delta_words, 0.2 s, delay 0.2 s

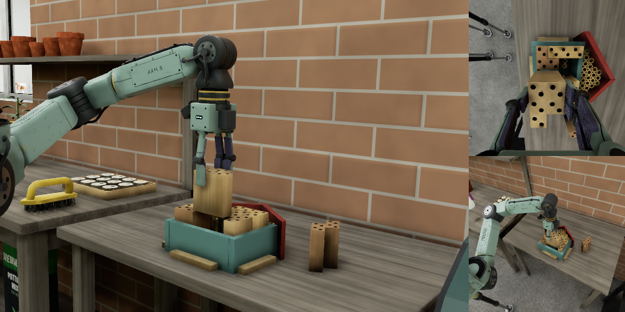R -40 184 1009, 0 100 0, 65 0 76, 55. Base. Camera 360, 0 14 99, 100 -3 0

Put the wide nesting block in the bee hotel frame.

R down 16 away 1 close 9 B500500500
